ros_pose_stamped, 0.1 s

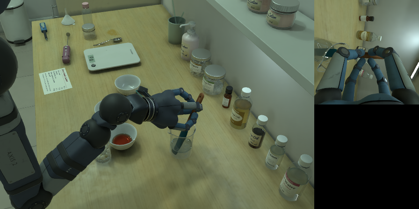R 425 105 158, 87 22 -44, 48 -59 66, 17, tips 0 -17 145, 17 -2 144, -2 16 144, -16 1 144. Base. Camera 137 -450 723, 24 71 -66, 95 -31 0
pose: {position: {x: 0.4250, y: 0.1053, z: 0.1584}, orientation: {x: 0.732, y: 0.429, z: 0.508, w: 0.150}}
gripper: {position: 0.0171}
thumb: {thumb_x: 0.0000, thumb_y: -0.0173, thumb_z: 0.1446}
index: {index_x: 0.0170, index_y: -0.0016, index_z: 0.1444}
middle: {middle_x: -0.0016, middle_y: 0.0158, middle_z: 0.1440}
ring: {ring_x: -0.0160, ring_y: 0.0012, ring_z: 0.1442}
base: {forward: 0.0000, left: 0.0000, turn_left: 0.000}

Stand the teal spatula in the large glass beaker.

pose: {position: {x: 0.4251, y: 0.1053, z: 0.1588}, orientation: {x: 0.732, y: 0.429, z: 0.508, w: 0.150}}
gripper: {position: 0.0025}
thumb: {thumb_x: 0.0000, thumb_y: -0.0154, thumb_z: 0.1438}
index: {index_x: 0.0133, index_y: 0.0001, index_z: 0.1425}
middle: {middle_x: 0.0004, middle_y: 0.0138, middle_z: 0.1430}
ring: {ring_x: -0.0130, ring_y: 0.0002, ring_z: 0.1432}
base: {forward: -0.0001, left: 0.0000, turn_left: 0.000}
